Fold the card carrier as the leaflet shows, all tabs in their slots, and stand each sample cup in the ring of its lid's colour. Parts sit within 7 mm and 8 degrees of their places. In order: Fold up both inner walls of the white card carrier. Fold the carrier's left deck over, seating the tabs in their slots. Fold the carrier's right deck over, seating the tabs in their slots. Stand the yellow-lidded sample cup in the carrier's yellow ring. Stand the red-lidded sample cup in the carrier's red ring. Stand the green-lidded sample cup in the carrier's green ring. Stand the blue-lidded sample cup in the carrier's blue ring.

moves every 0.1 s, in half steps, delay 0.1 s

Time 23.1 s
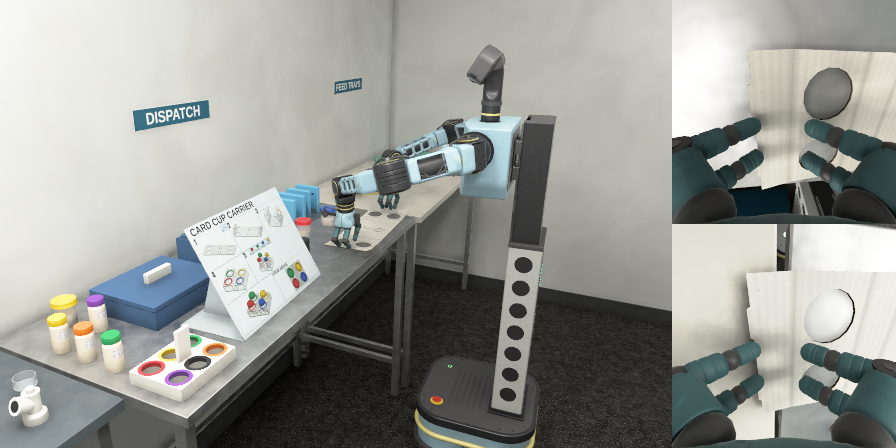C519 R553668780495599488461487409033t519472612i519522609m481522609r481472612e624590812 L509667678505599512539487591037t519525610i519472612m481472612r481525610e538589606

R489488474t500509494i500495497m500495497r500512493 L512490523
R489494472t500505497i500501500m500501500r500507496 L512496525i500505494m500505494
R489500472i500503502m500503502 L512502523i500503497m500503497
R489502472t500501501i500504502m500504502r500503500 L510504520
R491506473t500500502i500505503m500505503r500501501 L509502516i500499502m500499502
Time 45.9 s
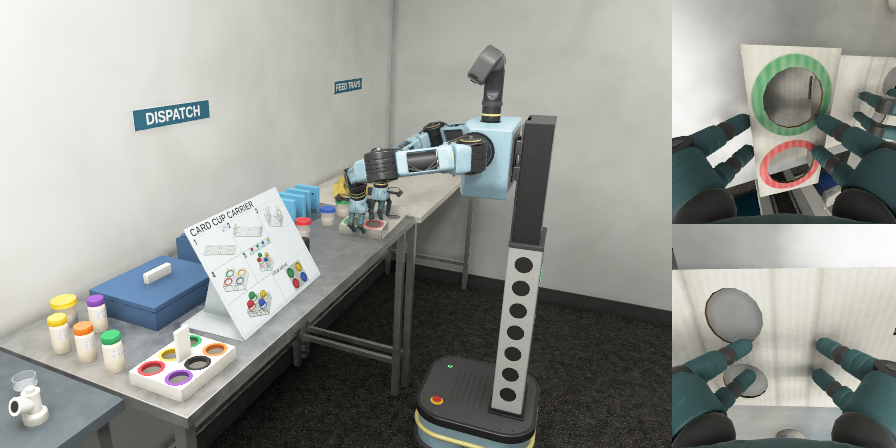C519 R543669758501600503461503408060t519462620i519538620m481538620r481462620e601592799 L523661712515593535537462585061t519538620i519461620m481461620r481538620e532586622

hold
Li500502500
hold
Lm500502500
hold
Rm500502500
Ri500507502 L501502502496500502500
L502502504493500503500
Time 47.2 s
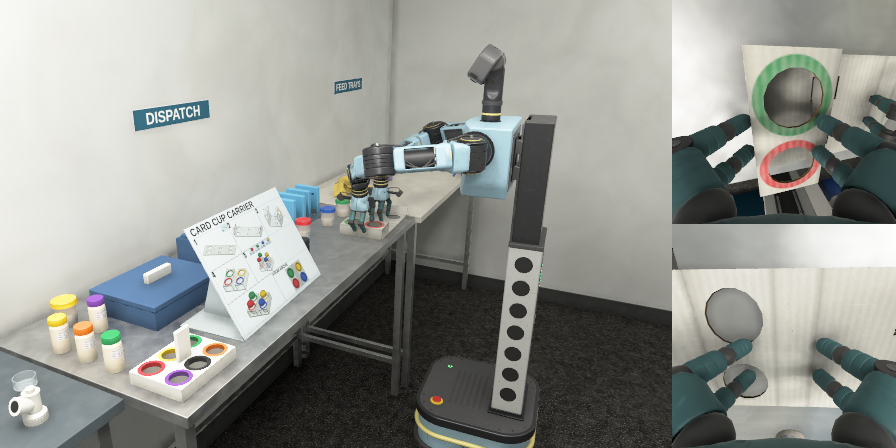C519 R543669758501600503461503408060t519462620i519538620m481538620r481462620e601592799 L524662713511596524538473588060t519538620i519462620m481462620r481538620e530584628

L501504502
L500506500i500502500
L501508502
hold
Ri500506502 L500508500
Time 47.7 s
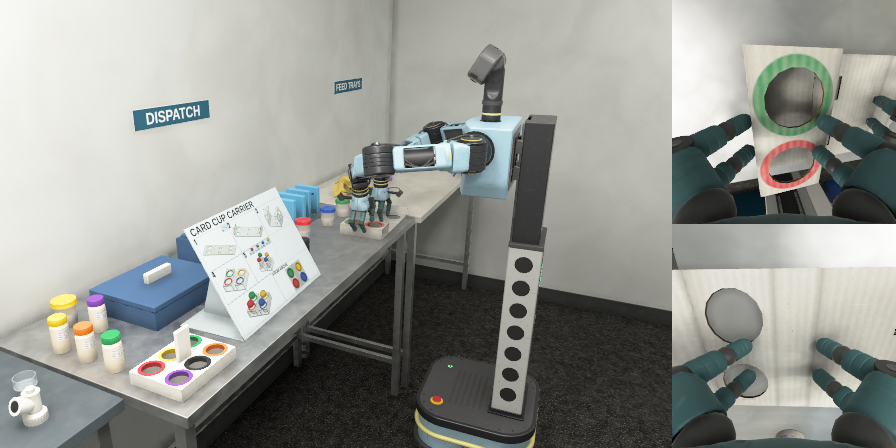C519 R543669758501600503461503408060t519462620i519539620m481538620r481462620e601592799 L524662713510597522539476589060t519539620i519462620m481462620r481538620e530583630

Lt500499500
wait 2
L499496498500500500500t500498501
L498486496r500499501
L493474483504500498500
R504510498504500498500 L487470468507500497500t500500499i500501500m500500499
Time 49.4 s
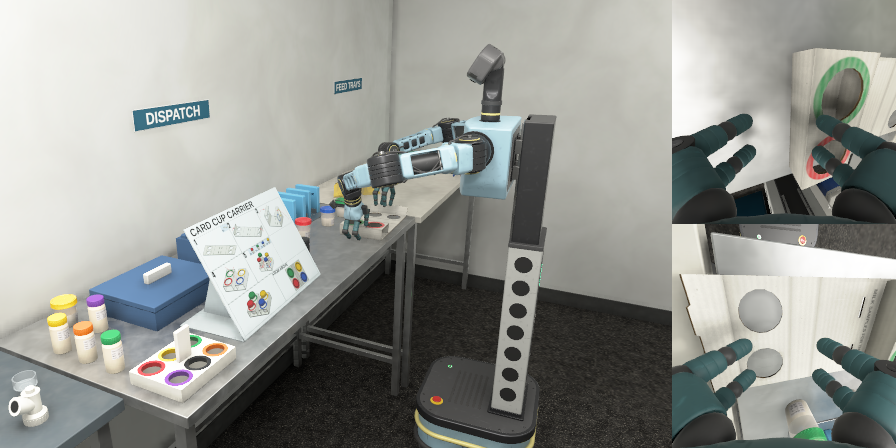C519 R546658764491597479462477411061t519462620i519539620m481538620r481462620e620589810 L519663701515593535537462585059t519538620i519462620m481462620r481538619e534587614

R527502560472500511500 L503512501497500499500t500500501
R520512548474500511500
R513520532480502508500 Lr500501502
R506524515485502506500
R499518498
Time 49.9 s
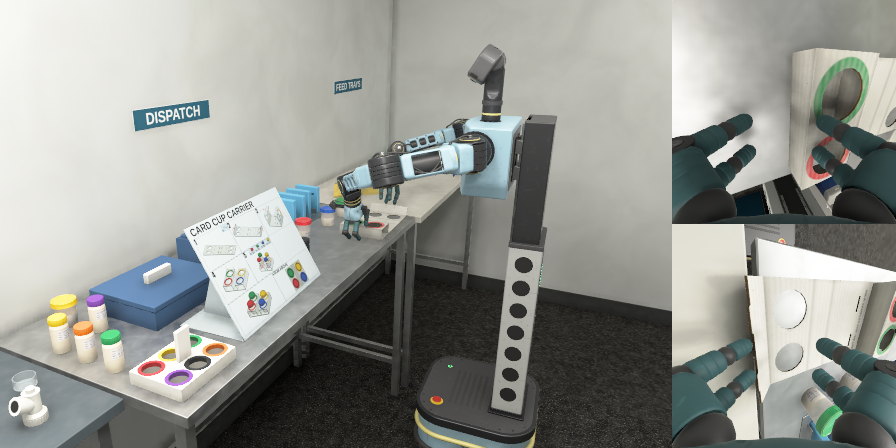C519 R552658778482588457465453419060t519462620i519538620m481538620r481462620e635591814 L519664701516592536537461584060t519538620i519462620m481462620r481538619e534587614

R495508489 L504512500t500500501
R493500483
R493494483
R493492483 Lr500500502
R494492481 Lt500499502
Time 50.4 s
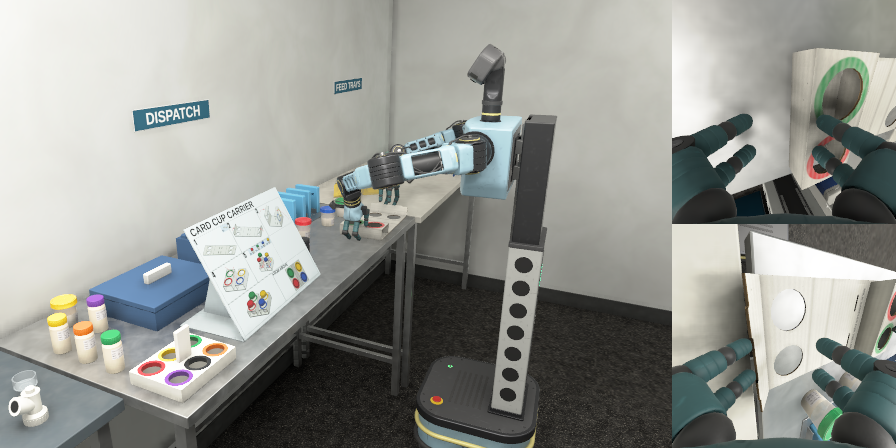C519 R551660776480587454465450421060t519462620i519538620m481538620r481462620e635592814 L519664701516592536537460584060t519539620i519462620m481462620r481538620e534587613

R493496477
R489500474 Lr500500502
R489504472
R488506470r500501500
R487508468
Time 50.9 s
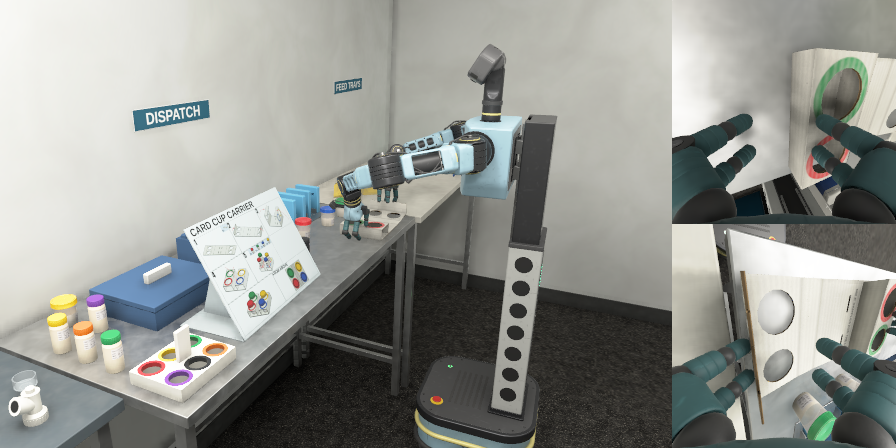C519 R549659771480587454465450420061t519461620i519538620m481538620r481461620e632593813 L519663701516592537536460584059t519538621i519462620m481462620r481538620e535587613

R487510468
R488514470 Lt500500501
R489518474t500503500r500503500 Lt500501500r500501501
R492520481r500504500 Lr500502501
R497520486
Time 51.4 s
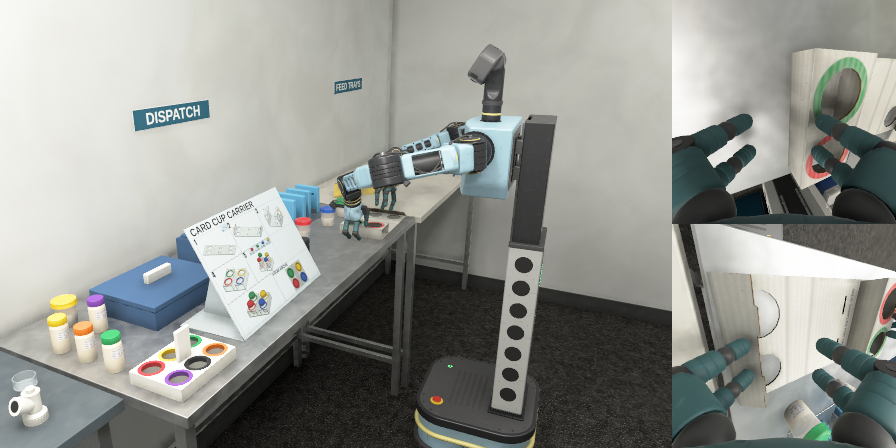C519 R546661765480587455465451420061t519461620i519538620m481538620r481460620e628594812 L519663701516592537536460584059t519538621i519462620m481462620r481538620e535587613

R499516492t500499500r500504500
R500512496t500499500
hold
Rr500499500 Lt500499501r500500502
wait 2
R501494502t500498501r500498500 Lt500499500
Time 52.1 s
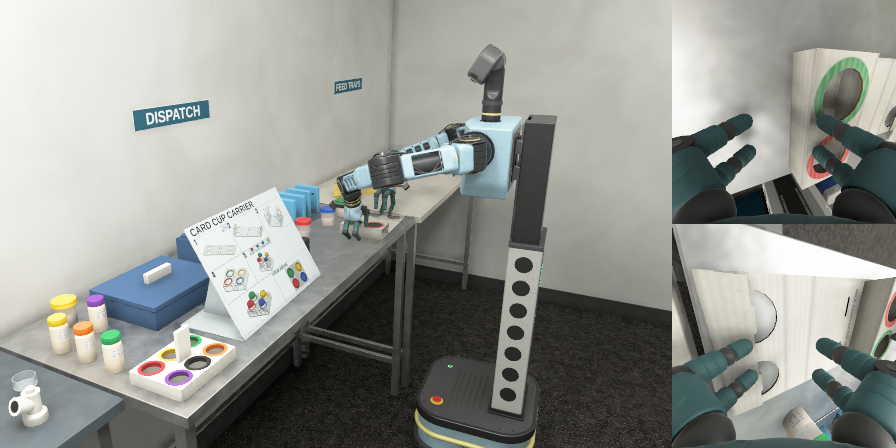C519 R546664763481587455465451420060t519463620i519538620m481538620r481464620e626595811 L519664701516592536536460584060t519539620i519462620m481462620r481538620e534587613

R505486507
R510482520
R516484534
R518494544 Lt500498501
R518504544
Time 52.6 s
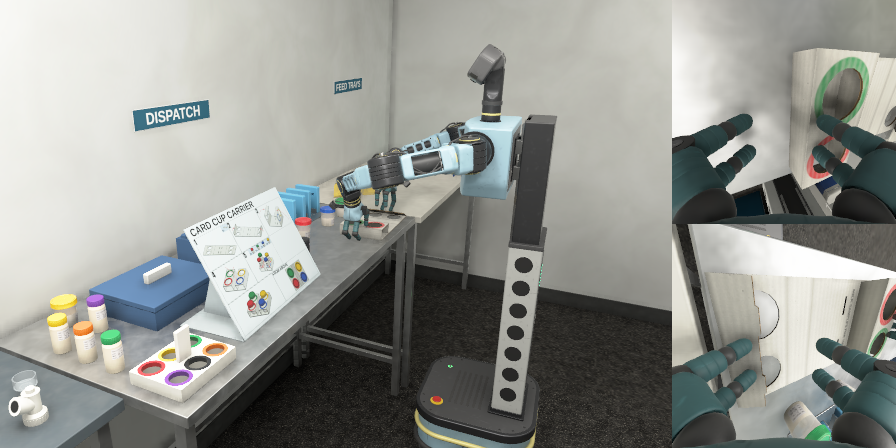C519 R547661765481587454465450420060t519462620i519538620m481538620r481462620e629594812 L519664701516592536536460584060t519539620i519462620m481462620r481539620e534587613

R515516531
R509524516t500501500 Lt500498500
R501522502
R497516493e488500498
R495508487
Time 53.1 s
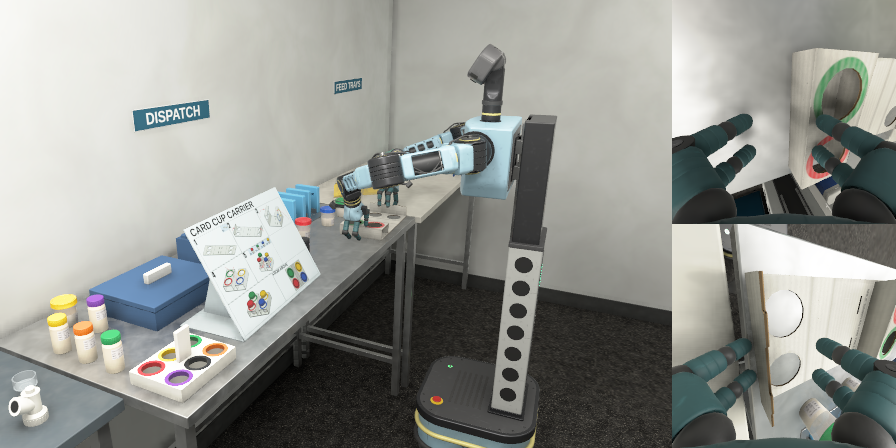C519 R550664772480587454465450421061t519462621i519538620m481538620r481462620e632595813 L519664701516592536536460584059t519538620i519462620m481462620r481538620e534587613

R495504487
R498500490
hold
R500502494
Rt500501499
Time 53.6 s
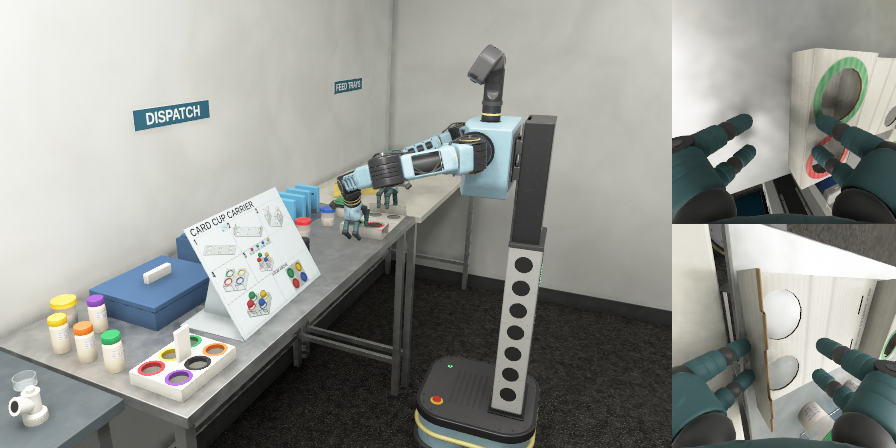C519 R549665771480587454465450420061t519461620i519538620m481538620r481461620e630594813 L519664701516592536536460584059t519538620i519462620m481462620r481538620e534587613

Rt500502499 Lr500501501
hold
Rt500502500r500502501
R498500494 Lt500499501
R497496493
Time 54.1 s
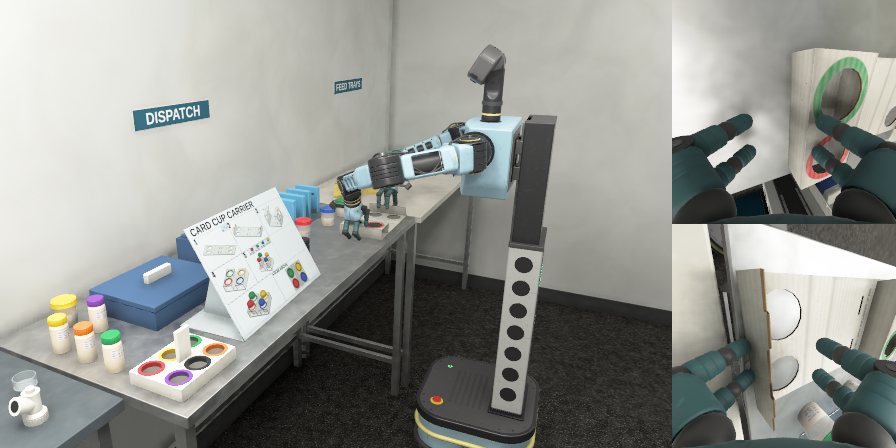C519 R549665771480587454465450420061t519461620i519538620m481538620r481461620e630594813 L519664701516592536536460584059t519538620i519462620m481462620r481538620e535587613

R497490493 Lr500501502
R499484492 Lt500500501
R499478492t500503500r500503500
R498476490r500504500
R495474489
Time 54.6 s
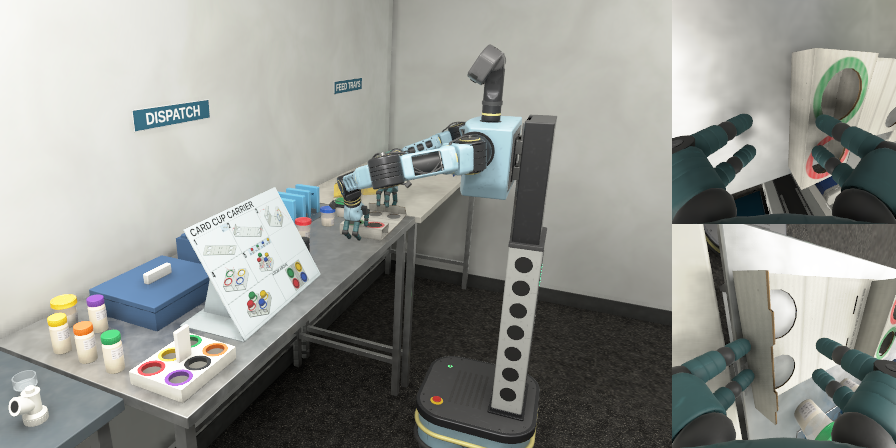C519 R548663770480587455465450420062t519461620i519538620m481538620r481460621e630594813 L519664701516592536536460584059t519538620i519462620m481462620r481538620e535587613

R495474489498498501500t500504500r500505499
R495474487
R495474487
R494470485r500505499
R493468483
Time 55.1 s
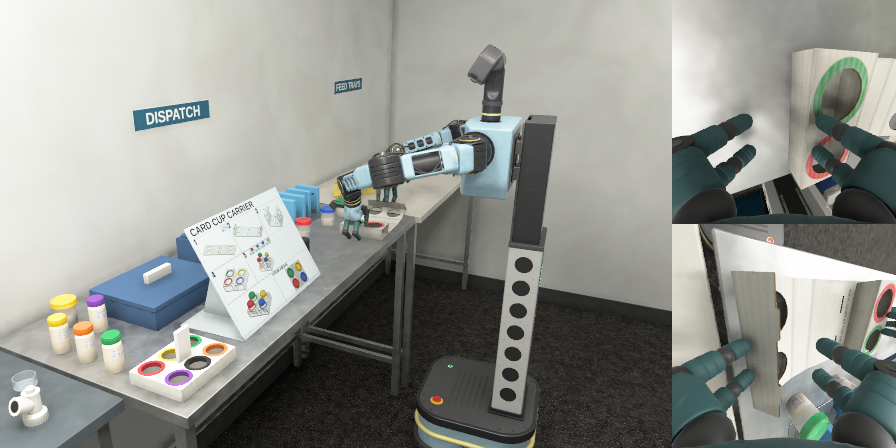C519 R548657769481587454466450420062t519461620i519538620m481538620r481460620e630592813 L519664701516592536536460584059t519538620i519462620m481462620r481538620e535587613

R492466480t500505500r500506499 Lr500502502
R490464476
R488464470
R486464465r500505500
R483464459
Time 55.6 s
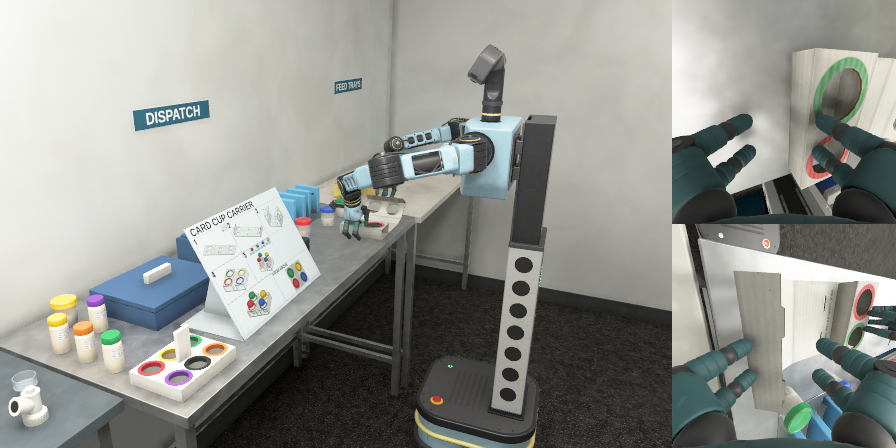C519 R547650766481587454466451420060t519463620i519538620m481538620r481462620e629590813 L519664701516592536536460584059t519538620i519462620m481462620r481538620e535587613

R482464456r500503500 Lr500501501
R480466450t500501500r500502500
R479472448t500500501r500501500
R477476444t500499500
R476480441r500500499 Lr500500501
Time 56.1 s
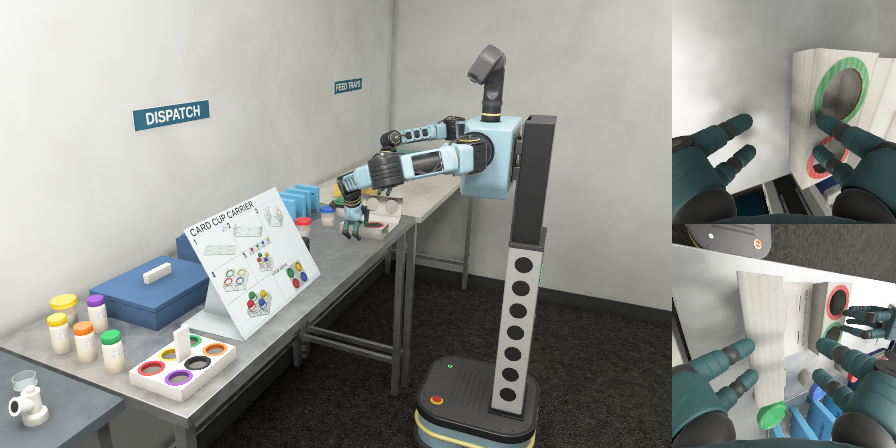C519 R542641755481587454466450420058t519465620i519538620m481538620r481464620e622588811 L519664701516592536536460584060t519538620i519462620m481462620r481539620e535587613

R475486439t500498500r500499500
R475492439
R474500441e454494478
R477506443t500499500 Lr500499501
R479510448t500499500
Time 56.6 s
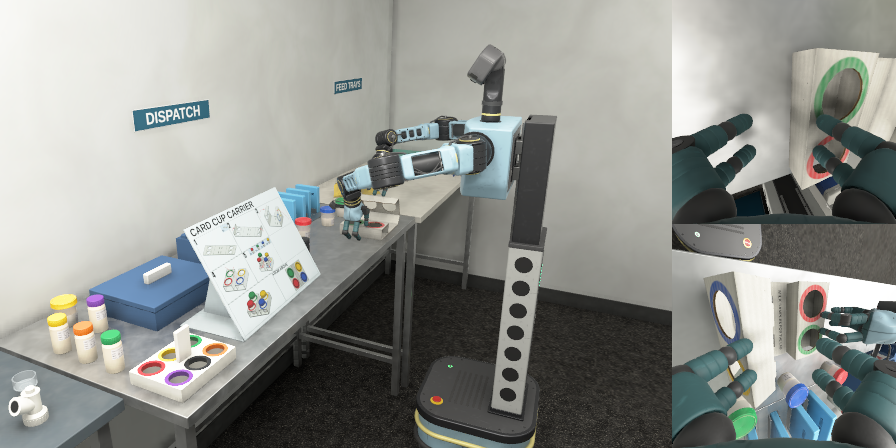C519 R536639742481587454466450420060t519463620i519538620m481538620r481463620e612587807 L519664701516592537536460584060t519539620i519462620m481462620r481539620e535587613

R483510457 Lt500499500
R489508472r500499500
R495504489
R503496507497500503500
R514492529493500505500 Lr500498501
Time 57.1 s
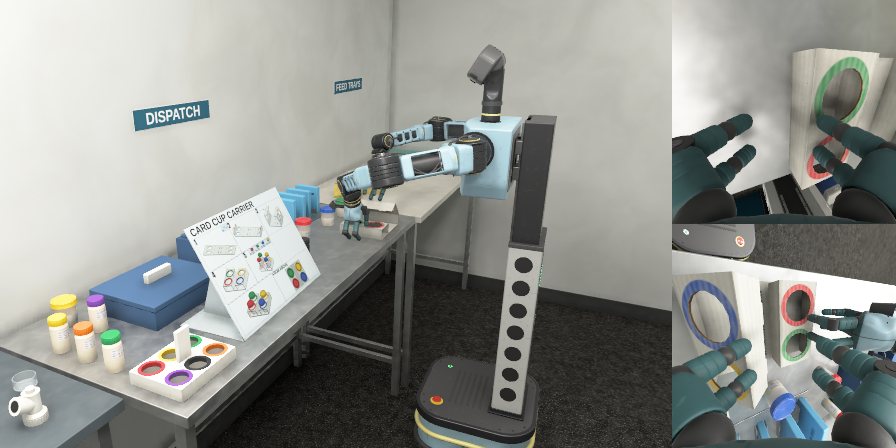C519 R533640733481587454466450420061t519461620i519538620m481538620r481463620e605588803 L519664701516592536536460584060t519539620i519462620m481462620r481539620e535588613

R524488553487500505500
R533492575481500508500 Lt500498501
R539500592478500509500t500499500
R542512599476500510500 Lr500497501
R544522603476500510500
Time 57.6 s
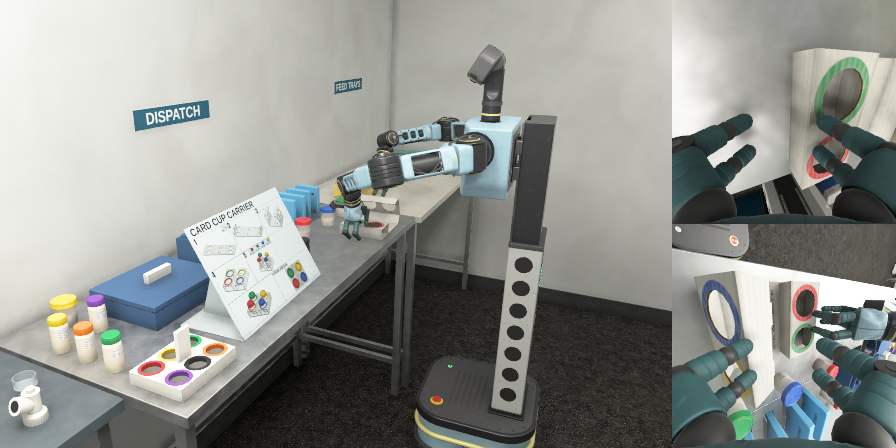C519 R538638745477581446468441426059t519463620i519538620m481538620r481463620e619589810 L519664701516592537536460584060t519539620i519462620m481462620r481539620e534588613

R542528597480500508500t500498500r500498501
R538532588485500506500
R530532570t500498500
R521524546r500499500
R512514525t500500501
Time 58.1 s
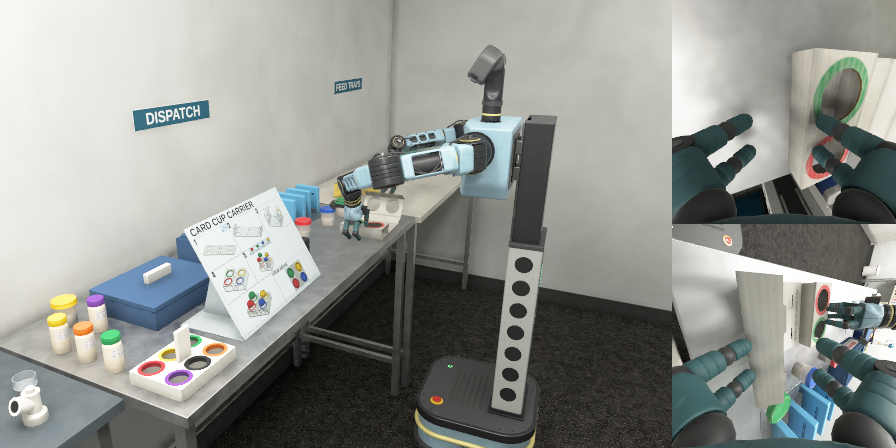C519 R546643765472571435472429435061t519461620i519538620m481538620r481461621e636593814 L519664701516592537536460584059t519538620i519462620m481462620r481538620e535588613

Rt500501500r500501499
R502502506t500501500r500501500
hold
hold
hold
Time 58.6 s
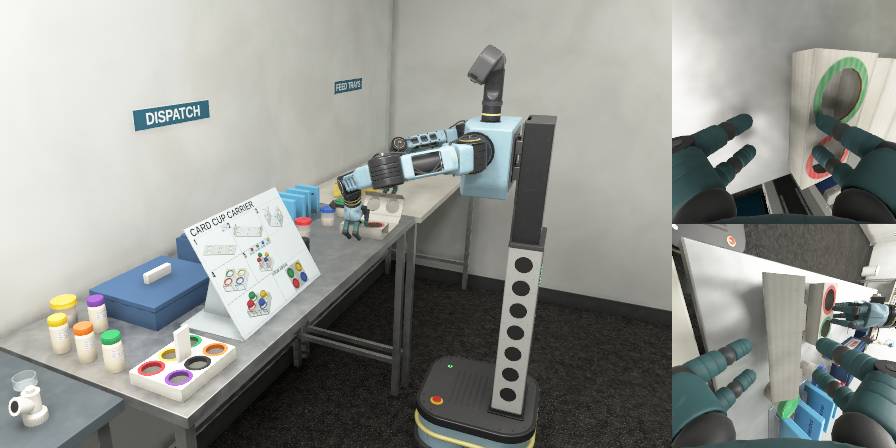C519 R548645769472571435472429435060t519462620i519538620m481538620r481462620e638593814 L519664701516592537536460584059t519538620i519462620m481462620r481538620e534588613

hold
hold
R498502501
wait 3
R503506503496500502500t500506495i500492494m500493494r500507494
R503510507494500502500t500513490i500487490m500487490r500512490 Lt500500501
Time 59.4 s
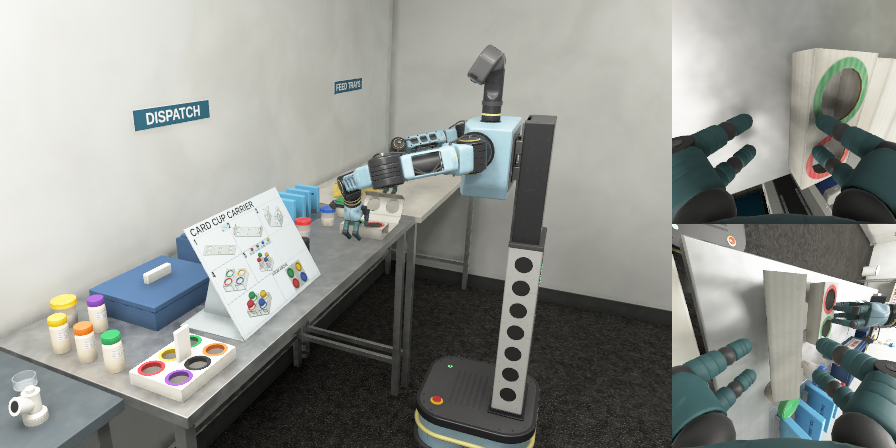C519 R548645769472571435472429435060t519462620i519538620m481538620r481462620e638593814 L519664701516592537536460584059t519538620i519462620m481462620r481538620e535588613

R505514511493500503500t500512490i500488490m500488490r500512490 Lr500497500
R505514511491500506500t500510493i500490493m500490493r500510493
R505516511491500504500t500509498i500492497m500491497r500508497
R504514509491500504500t500511500i500490499m500490499r500510499
R500514500t500512500i500487499m500488500r500513499
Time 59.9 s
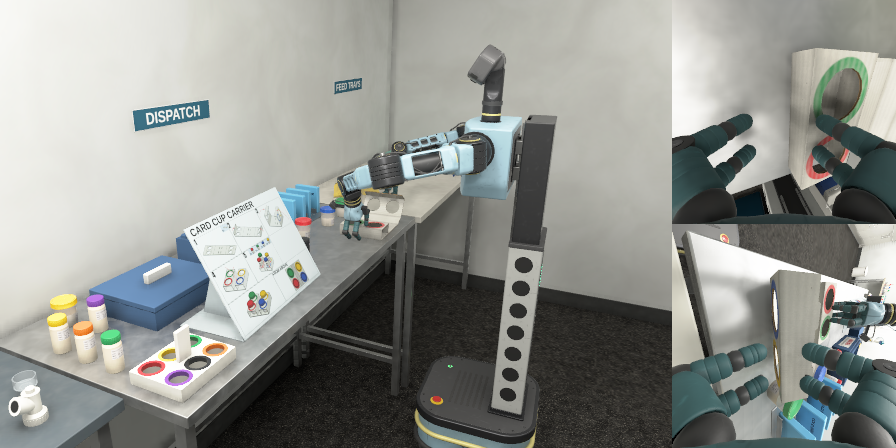C519 R549649771470565430474424440026t519479609i519522610m481522609r481478610e639595814 L519664701515592537536460584059t519538620i519462620m481462620r481538620e535588613

R496514491t500502498i500496498m500497498r500504498
R494514485t500505496i500491494m500491494r500510494
R494514485t500502499i500498499m500498499r500502499
R494512485t500506498i500492496m500492496r500508496
R494508485t500508495i500489493m500489493r500510493
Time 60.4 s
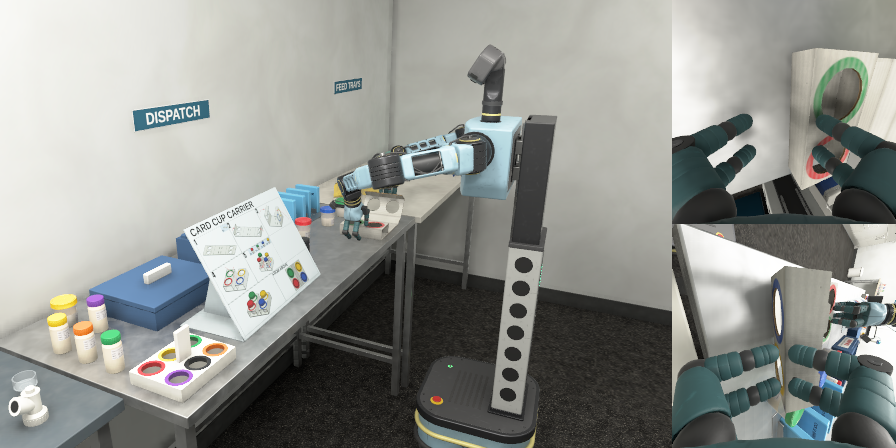C519 R548652769470564429475423441006t519489607i519511606m481512606r481489607e638596813 L519664701515592537536460584059t519538620i519462620m481462620r481538620e535588613

R492498480504500498500t500500501i500500501m500500501r500500501
R488488470511500495500t500502500i500497500m500497500r500504500
R484482461520500492500t500497504i500504505m500504505r500496505
R482482456532500487500i500504505m500504505
R479482448537500485500i500505506m500504505
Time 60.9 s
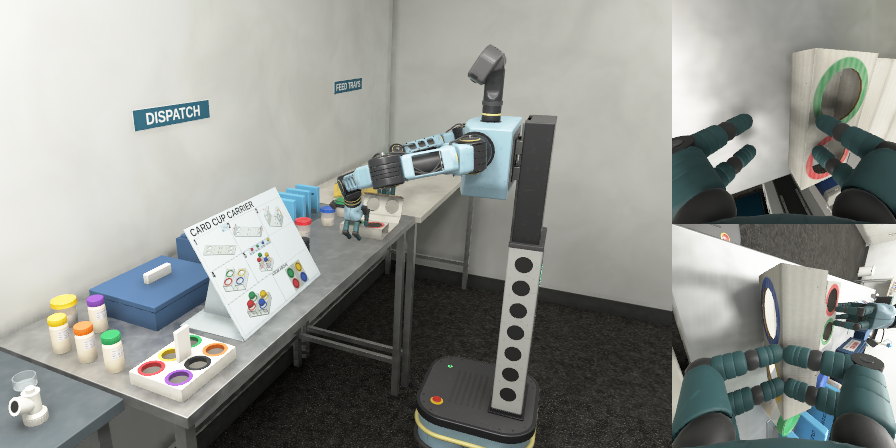C519 R545650763472571435472429435000t519491608i519507606m481508606r481492607e634596813 L519664701515592536536460584059t519538620i519462620m481462620r481538620e535587613

R477482444539500484500i500505505m500503504
R475488439540500482500i500504504m500503503e414468479
R473492438541500483500 Lr500497501
R472500436541500483500
R472508436539500484500i500499499
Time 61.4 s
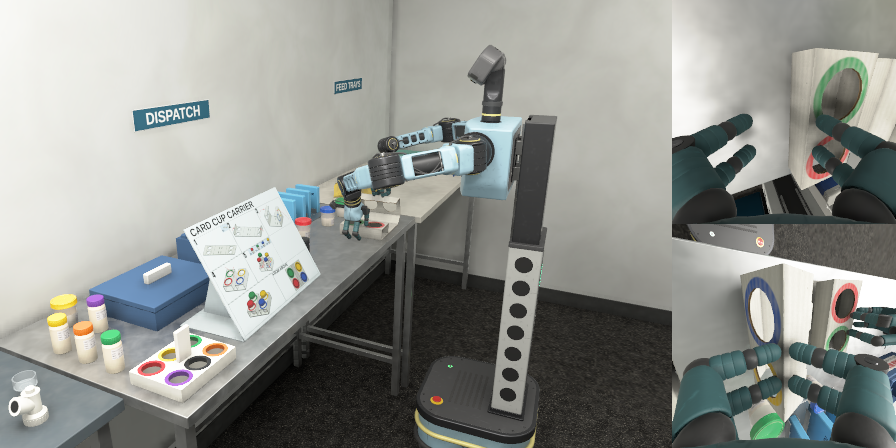C519 R540648751483590460465456417006t519490609i519512611m481512610r481490609e618589810 L519664701515592537536460584059t519538620i519462620m481462620r481538620e535588613

R474518435539500484500i500498498m500499499
R475526439539500484500m500498499
R477534444539500484500i500497498
R480536452539500484500m500498499r500500501
R485534463535500486500m500498499
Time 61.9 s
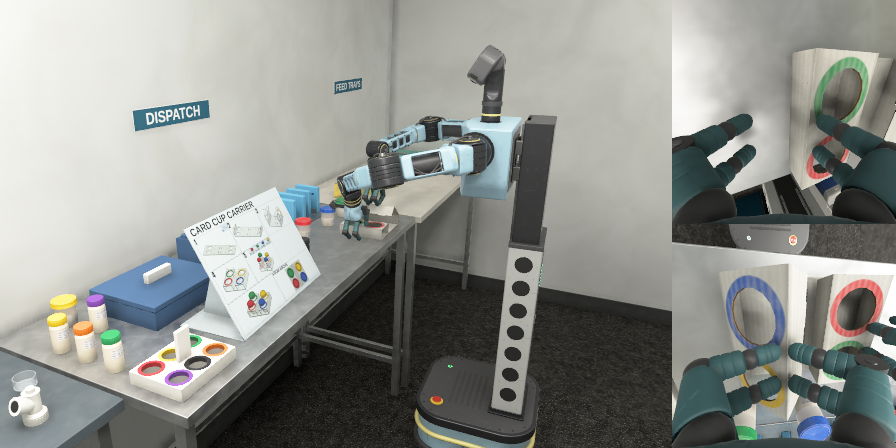C519 R534653738496599489461489409005t519490609i519511609m481511610r481490609e596586795 L519664701515592537536460584060t519538620i519462620m481462620r481539620e535588613

R489530474530500488500
R494520485519500492500 Lr500495501
R500512494 Lr500495500
R502512499i500501500
R503514501m500500499 Lt500499500
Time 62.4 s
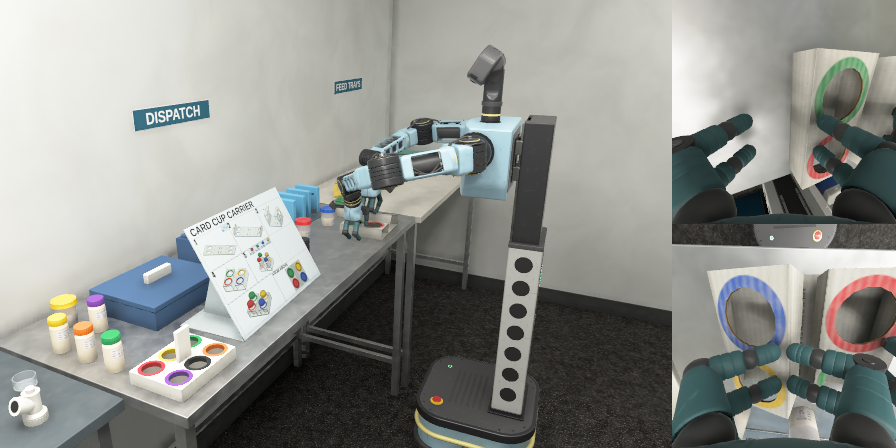C519 R532658733503600507461507408004t519490609i519510609m481510609r481490609e585586781 L519664701516592537536460584060t519539620i519462620m481462620r481539620e534588613

R502514506r500499501
R504512509 Lr500495500
R505510511 L503512501
R505510511i500499500 Lt500499501r500494500
R504508509m500499500 Lt500498501
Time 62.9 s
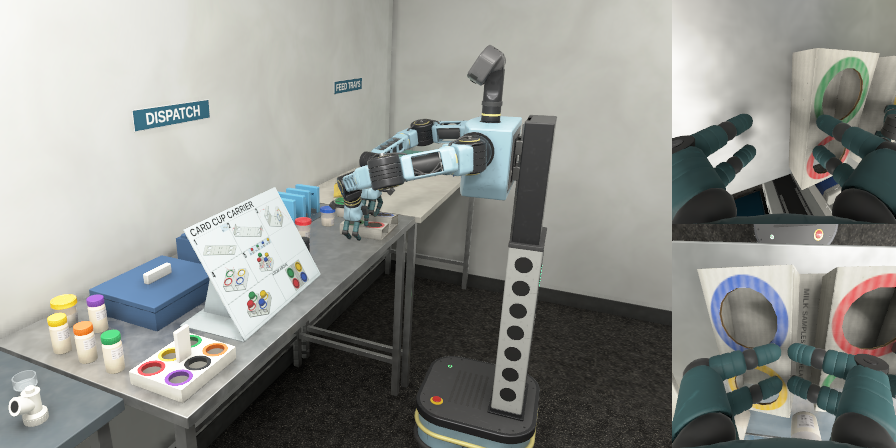C519 R533660734503600507461507408005t519490609i519511609m481511609r481491609e585587781 L519664701516592536536460584060t519539620i519462620m481462620r481539620e534588613

R503506507r500498502
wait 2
Lr500494500
Rr500498502
hold
Rr500497501
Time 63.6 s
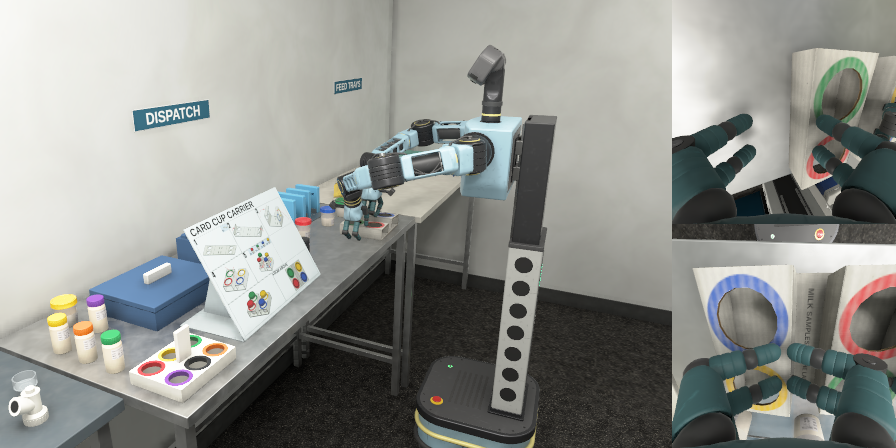C519 R533661735503600506461507408004t519490609i519510609m481510609r481490609e586587782 L519664701516592537537460584060t519538620i519462620m481462620r481539620e534588613

Lr500493500
R502504499
hold
R500504500r500499501
hold
R500502500
Rr500500501
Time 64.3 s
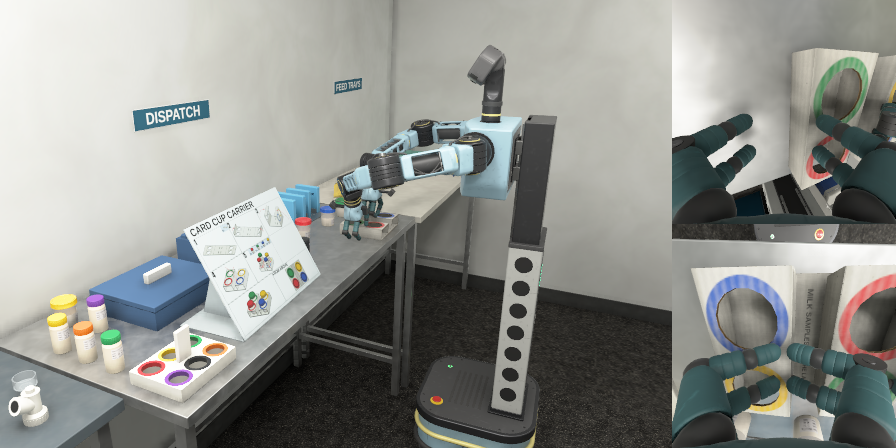C519 R533662735503600506461507408004t519490609i519510609m481510609r481489609e586588782 L519664701516592537537460584059t519538620i519462620m481462620r481538620e534588613

hold
hold
Rr500500501
hold
R502502504r500500501
Rr500501501
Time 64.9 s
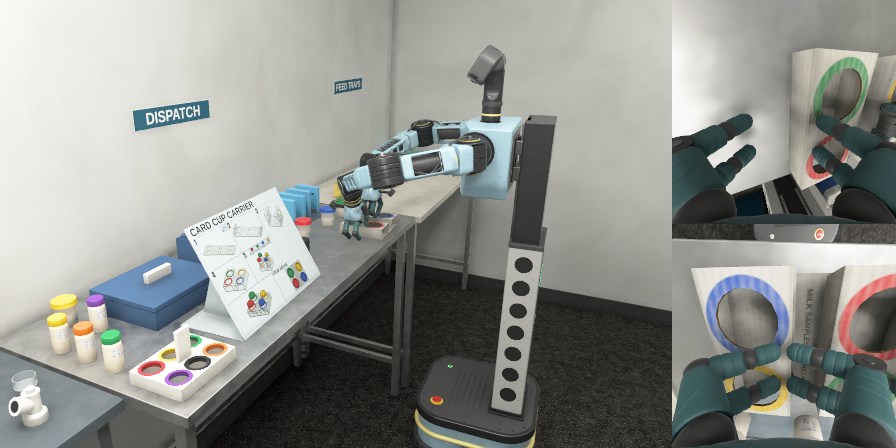C519 R533662735503600506461507408004t519490609i519510609m481510609r481489610e586588781 L519664701516592537537460584059t519538620i519462620m481462620r481538620e534588613

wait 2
R501502502 Lr500493500
R501504502
Rr500499500
R501506502
R501508502
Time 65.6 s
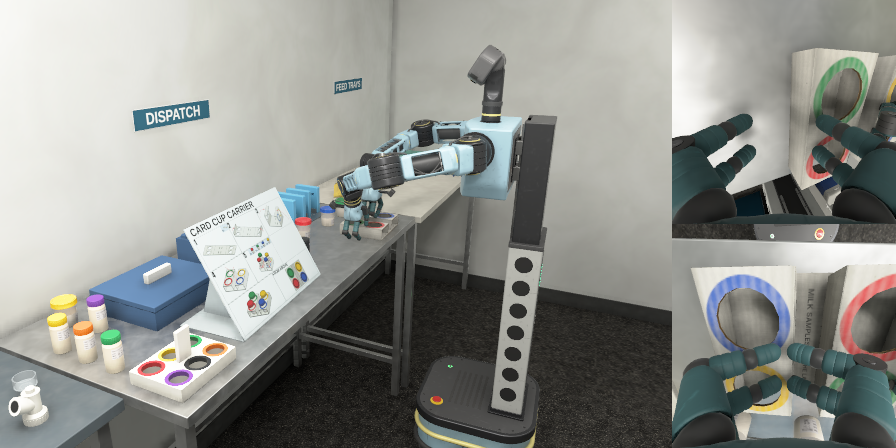C519 R533662735503600506461507408004t519490609i519510609m481510609r481490610e586588782 L519664701516592537537460584059t519538620i519462620m481462620r481538620e534588613

R501508502
R501510502
hold
Lr500492500
hold
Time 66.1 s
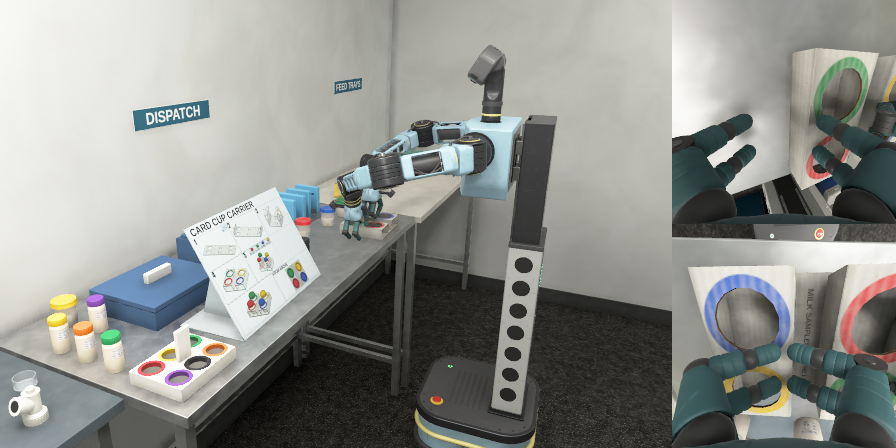C519 R533663735503600506461507408004t519490608i519511609m481510609r481490608e586588781 L519664701515592537536460584060t519538620i519462620m481462620r481538620e534588613

Rt500499501
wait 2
R502496504 L502502499
R502486504r500499502 L502490499
R503468507 L502474499e497478503
R506450510498500501500i500499499r500501500 L502460499494500502500e498474501
R516444524494500502500r500501499 L504448498488500507500t500501500r500503500
R522444539493500505500 L503442497479500511500t500501499r500506500
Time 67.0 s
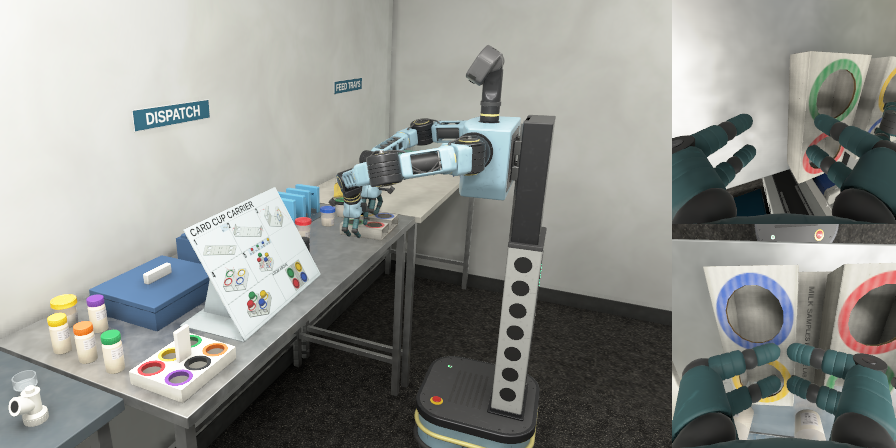C519 R533658736503600506461507408005t519489609i519510609m481510609r481489610e586586783 L518660701515593534537462585058t519537621i519462620m481462620r481532620e534585613

R523452547493500503500 L501444497471500514500
R520458544493500503500 L499452498470500512500r500504500
R514470533 L499462498478500509500
R512478523496500502500 L501474497485500506500
R507486512 L501484497491500504500
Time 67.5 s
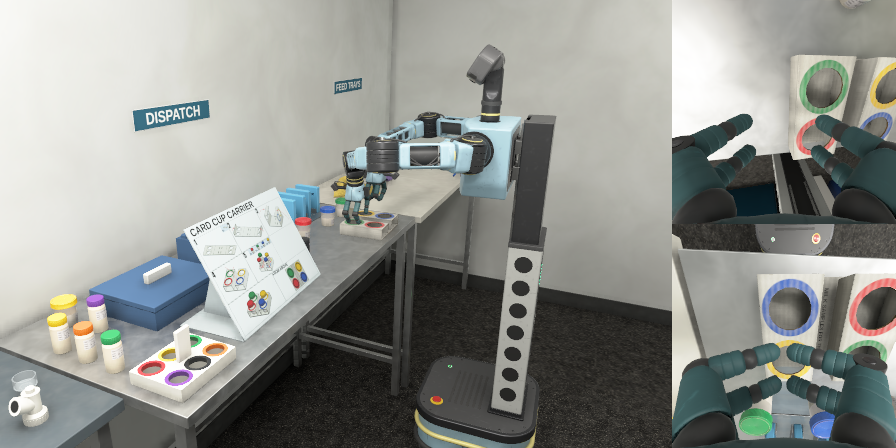C519 R537648744500600501461501408005t519489609i519510609m481510609r481490609e594581793 L518649700507598517539482590059t519538620i519462620m481462620r481537620e533577618

hold
R503498501
R503500501
hold
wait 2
L504498498
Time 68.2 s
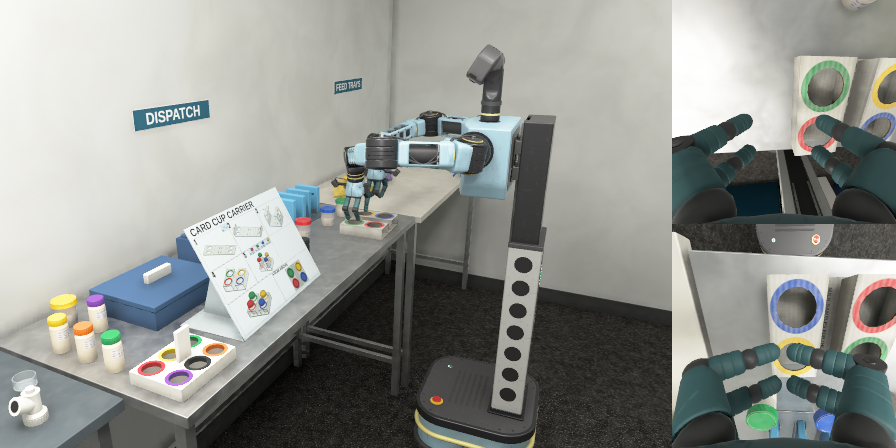C519 R537646746500600500461500408005t519489609i519510609m481510609r481490609e596580795 L518647699506599513539486591059t519538620i519462620m481462620r481538620e532576620

R504498498
L504498498
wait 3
Lt500502501i500498501m500498501r500502501
Lt500509506i500492506m500492506r500509506
Lt500518510i500482510m500482510r500518510
Lt500522509i500476509m500476509r500524509
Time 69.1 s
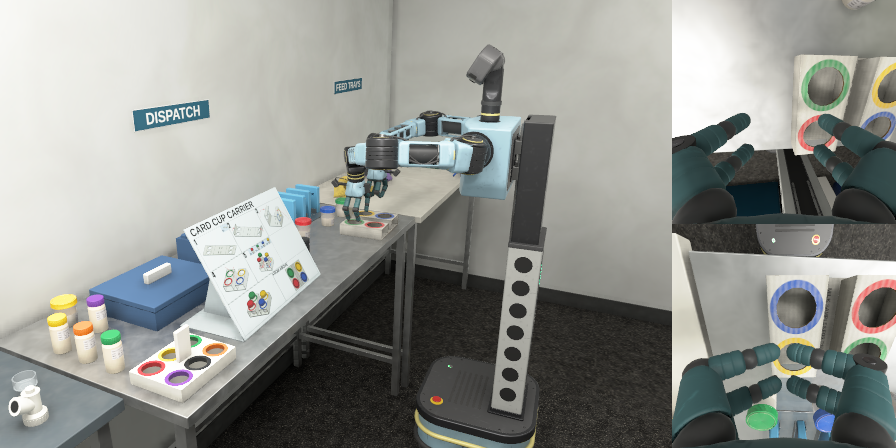C519 R538646746500600500461500408005t519489609i519510609m481510609r481490609e596580795 L518647699506599513539486591070t519543624i519457624m481458624r481543624e532576619

Lt500518505i500480505m500480505r500520505
Lm500488502r500512502
Lt500505500
Lt500502500
hold
Rt500499503i500502503m500502503r500498503
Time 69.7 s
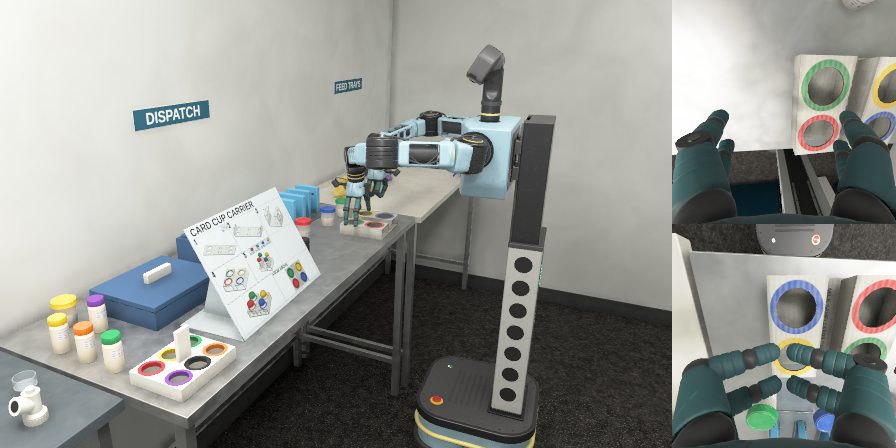C519 R538646746500600500461500408005t519489609i519510609m481510609r481490609e596580795 L518647699506599513539486591111t519566631i519434631m481434631r481566631e532576619

Rt500488514i500513514m500513514r500487514
Rt500469522i500534523m500534523r500466523
Rt500454518i500548519m500548519r500452519
Rt500460508i500543510m500543509r500457509
hold
Rt500488498i500514498m500514498r500486498
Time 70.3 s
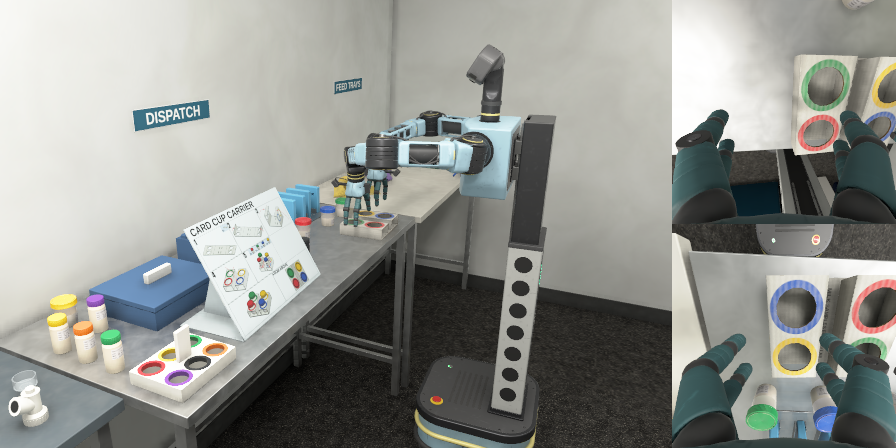C519 R538646746500600500461500408090t519446633i519552633m481552633r481448633e596580795 L518647699506599513539486591111t519566631i519434631m481434631r481566631e532576619

Ri500506499
hold
R509498507t500512500i500489500m500488500r500512500 L498494496t500487500i500513500m500512500r500488500
R522494517t500512500m500488500r500512500 L491484489499500503500
R538488534t500511500m500489500r500511500 L479468480498498505500t500488500i500512500m500511500r500489500
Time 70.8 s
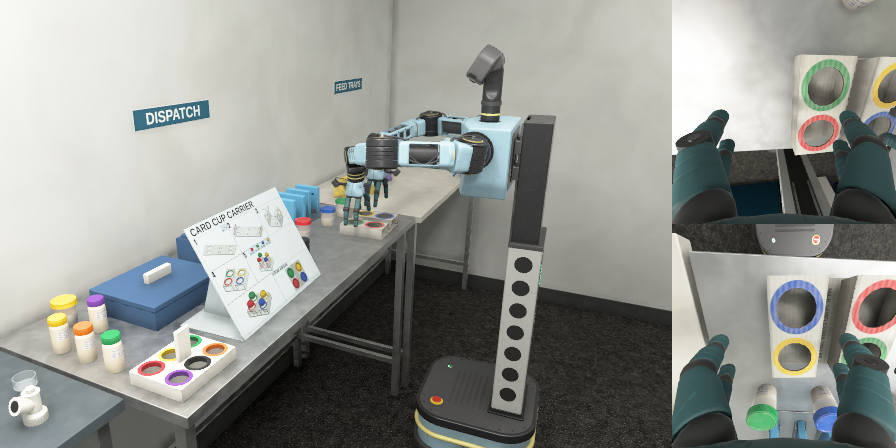C519 R538646746500600500461500408111t519437631i519564632m481563631r481437631e596580795 L518647699506599513539486591110t519563631i519437631m481436632r481564632e532576619

R556482553t500499500i500500499m500499500r500500499 L468452470499498509500t500496500i500504500m500504500r500496500
R573478568t500507501i500490501m500489501r500511501 L456438462500496511500t500497500i500504500m500503500r500497500
R584474580t500504500i500496500m500496500r500504500 L446428453499496513500m500504500r500496500
R591472586t500503499 L440420447497494514500t500498500
R594472589t500502500i500495500m500495500r500505500e617488550 L437416446497496514500t500494501i500509501m500507501r500493501e518470471
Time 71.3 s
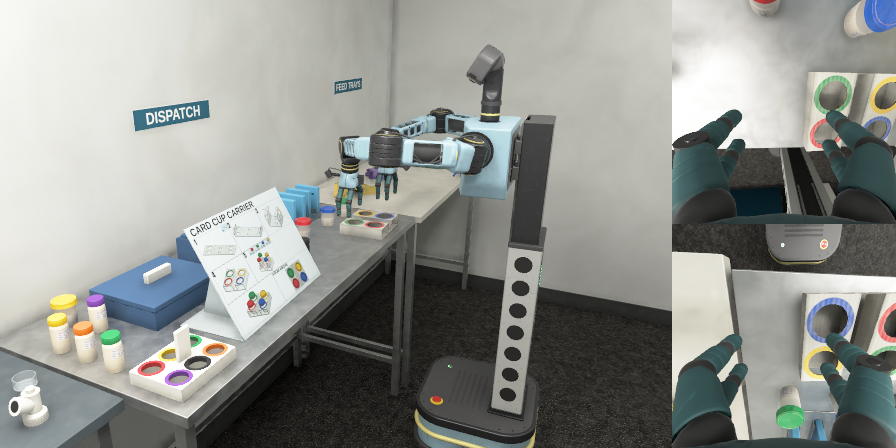C519 R550642758499600500461499408084t519450632i519550632m481549632r481451632e610578806 L509636692499599513538489592086t519551631i519449631m481448632r481552632e535572613

R595472591t500512500i500480499m500480499r500521499 L436416444497496514500t500499500i500501500m500501500r500499500
R595470591t500500499i500501500m500502500r500499500 L436416444498496516500i500499500
R595470591t500497499i500505499 L436416444498494516500m500498499r500502499
R594472589m500511499r500488499 L436416444498494516500
R591474586 L436416444498494516500
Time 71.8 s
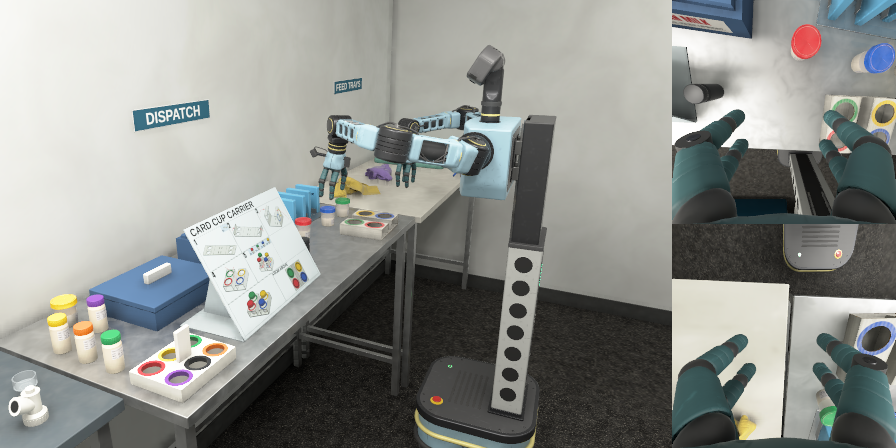C519 R571635779499600499461499408076t519453631i519545632m481545632r481456632e640578815 L494617679487599511536494593082t519549631i519451631m481450632r481550632e539567607

R584476580501498497500 L438416443498494516500
R570478567 L442422448499496513500
R553482550 L446428453499496513500
R534490531 L456442460498496512500
L466456470
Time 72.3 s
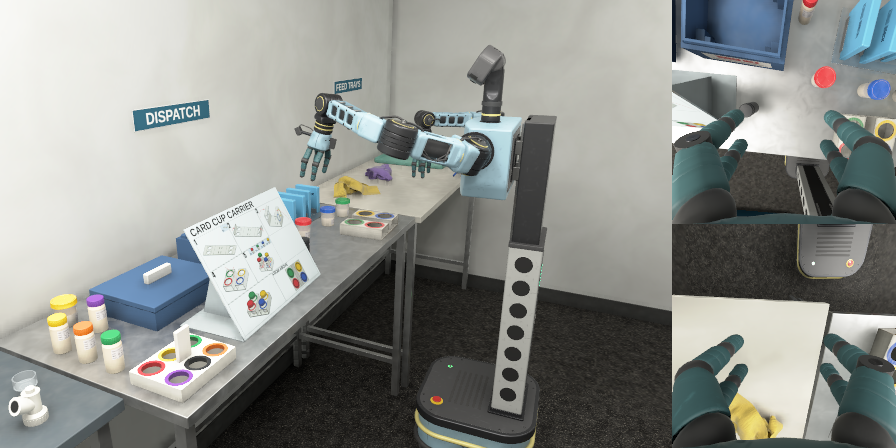C519 R588630795499600499461499408083t519450631i519549631m481550631r481450631e663581813 L480599667477597510532498595083t519550631i519450631m481450631r481550631e541563605

R507498506 L479472480498498505500
R503498501
hold
hold
hold
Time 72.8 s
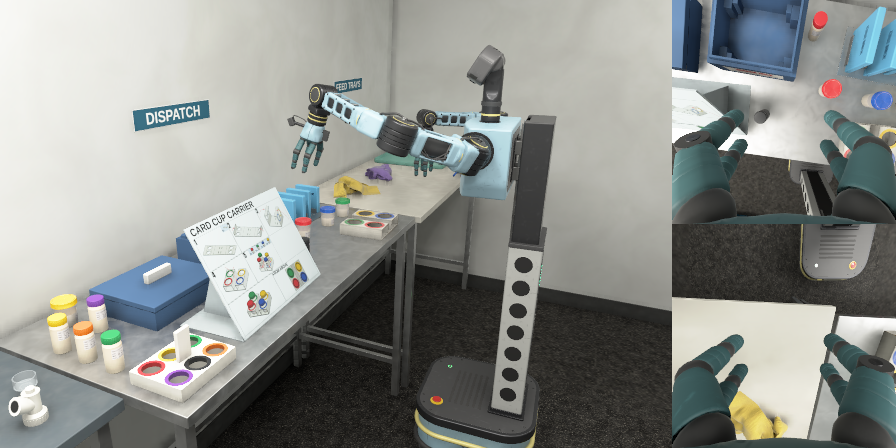C519 R590630798500600500461500408083t519450631i519549631m481550631r481450631e666581812 L475593663473596509531500595083t519550631i519450631m481450631r481550631e541561606

hold
hold
hold
R501498497
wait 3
B500501500
B501505499
B501510498
B502516497
